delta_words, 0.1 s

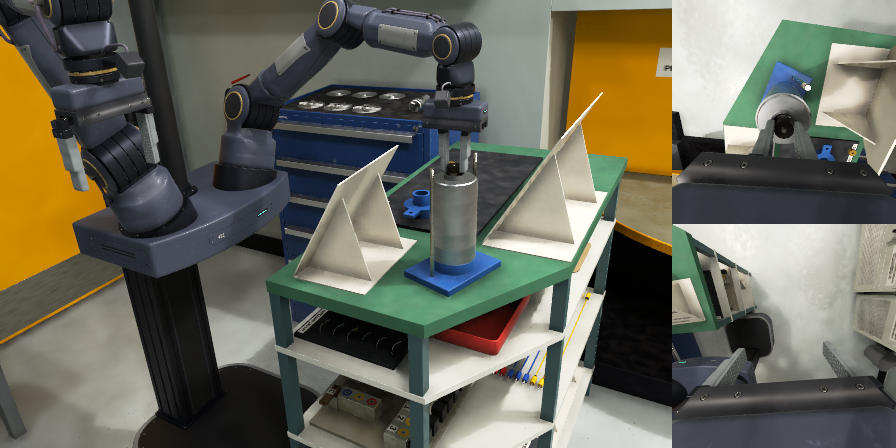R -323 236 756, 0 100 0, -54 0 -84, 110. L 201 367 1043, 0 100 0, -86 0 51, 27. Base. Camera 1453, -3 42 91, 100 7 0

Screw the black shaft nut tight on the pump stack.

R right 0 tipaway 0 L right 0 cw 30 close 27 B500500500
